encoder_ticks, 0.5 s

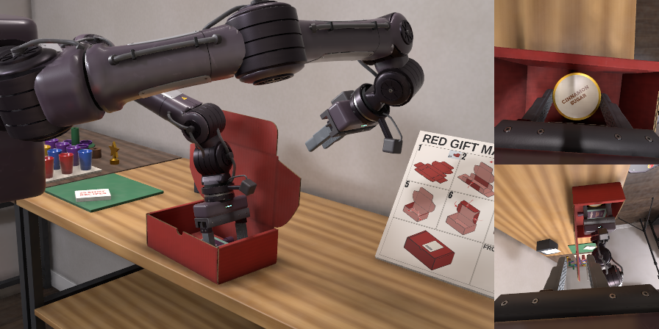R joints 109 39 -116 54 -71 68 22, 611 -227 282, -4 76 -64, -100 -5 1, 32. L joints 89 4 -114 71 -51 12 -106, 519 -77 20, 1 -27 -96, -100 -4 0, 73. Torso joints 756. Base. Camera -219 -995 543, 62 74 -26, 77 -64 3
3290,2493,731,2657,1244,2826,2301,32,3066,2094,746,2859,1466,2184,840,73,756,0,0,2048

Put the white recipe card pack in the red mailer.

3290,2492,731,2656,1245,2826,2301,32,3066,2095,745,2858,1467,2185,839,85,756,0,0,2048
